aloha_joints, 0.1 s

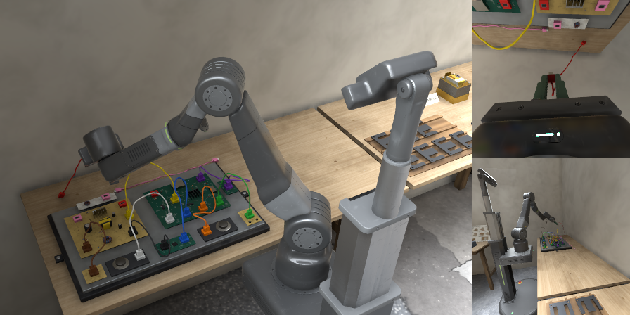R joints -55 37 88 -60 50 -91, 547 378 240, 72 -13 -69, 0 98 -18, 15. Torso joints 444. Base. Camera -741 671 1206, 69 -39 -61, -48 -88 2
[-0.955, 0.653, 1.531, -1.044, 0.864, -1.584, 0.14, 0.444, 0.000, 0.000, 0.000]

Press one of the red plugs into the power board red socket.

[-0.899, 0.626, 1.752, -1.331, 0.680, -1.198, 0.00, 0.444, 0.000, 0.000, 0.000]
